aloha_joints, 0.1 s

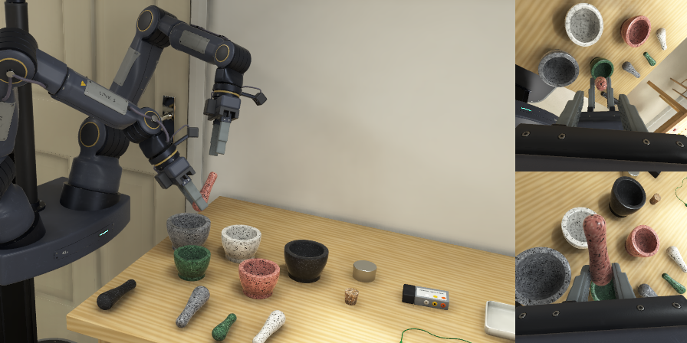R joints -23 30 18 109 -67 33 28, 481 44 156, 55 25 -80, 75 -57 33, 30. L joints -3 17 12 85 0 71 58, 481 115 271, 11 -42 -90, 68 -63 38, 49. Torso joints 448. Camera 1241 -1147 747, -43 84 -34, 88 48 6
[-0.051, 0.299, 0.216, 1.484, -0.005, 1.233, 1.010, 0.44, -0.403, 0.525, 0.311, 1.904, -1.162, 0.572, 0.484, 0.27, 0.448]

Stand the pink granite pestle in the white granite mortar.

[-0.051, 0.300, 0.216, 1.488, -0.005, 1.228, 1.010, 0.44, -0.403, 0.525, 0.311, 1.905, -1.161, 0.571, 0.486, 0.00, 0.448]
